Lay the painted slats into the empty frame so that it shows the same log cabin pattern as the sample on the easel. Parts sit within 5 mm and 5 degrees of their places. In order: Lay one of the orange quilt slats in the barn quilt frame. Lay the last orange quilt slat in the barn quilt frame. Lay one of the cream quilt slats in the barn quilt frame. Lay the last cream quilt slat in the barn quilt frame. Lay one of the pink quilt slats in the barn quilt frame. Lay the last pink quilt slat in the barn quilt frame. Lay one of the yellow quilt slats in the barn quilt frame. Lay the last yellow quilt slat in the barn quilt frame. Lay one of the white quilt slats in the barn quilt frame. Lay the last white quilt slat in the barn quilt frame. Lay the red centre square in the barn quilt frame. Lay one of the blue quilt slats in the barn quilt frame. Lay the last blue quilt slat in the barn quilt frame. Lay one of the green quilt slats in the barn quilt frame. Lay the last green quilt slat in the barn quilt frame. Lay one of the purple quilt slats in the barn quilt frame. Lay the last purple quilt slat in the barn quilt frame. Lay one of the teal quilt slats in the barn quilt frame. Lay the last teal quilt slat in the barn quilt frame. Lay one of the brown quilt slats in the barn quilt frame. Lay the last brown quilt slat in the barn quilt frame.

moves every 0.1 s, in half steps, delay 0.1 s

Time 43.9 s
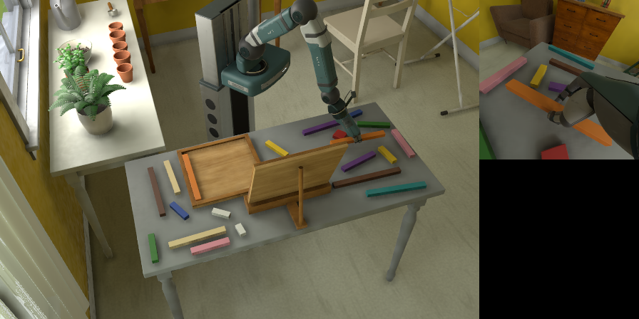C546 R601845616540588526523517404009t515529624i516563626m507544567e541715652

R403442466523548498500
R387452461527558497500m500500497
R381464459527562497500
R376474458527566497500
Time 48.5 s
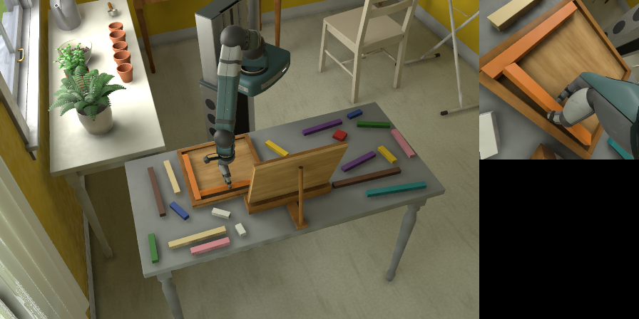C546 R467853562519584449478554581010t515528624i515562626m507545562e480726623

R500496500500498500500t500497500i500503500
R502498493t500495500i500505500
R505498485t500493500i500508499m500499505
R505500482t500497500i500506500m500499506
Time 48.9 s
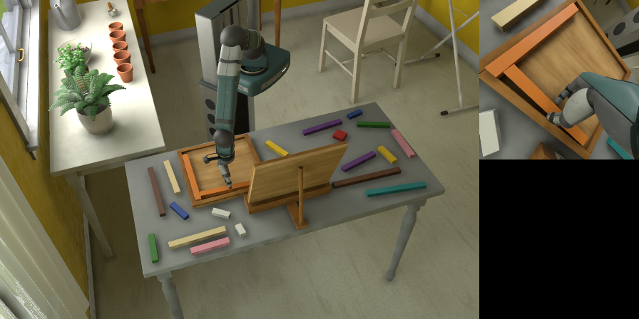C546 R467852561520584449477554581018t515524624i515568626m507545563e480726622

R505500482m500501507
R504500483m500500506
R504502486m500500505
Rm499500502
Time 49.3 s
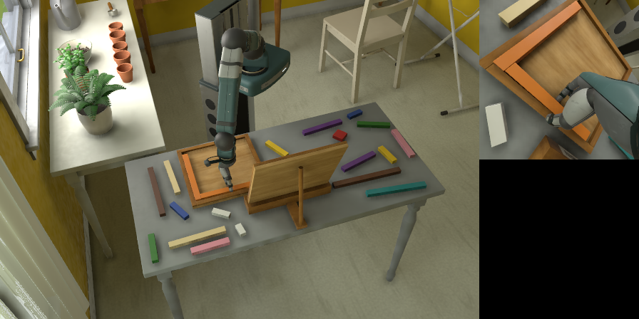C546 R468852558520584449477554581020t515523624i515571626m507545570e481728621

Rm499500502
R500502497i500499499
hold
Rm500499501
R499498501i499499500
R497496505i499498500m500499501
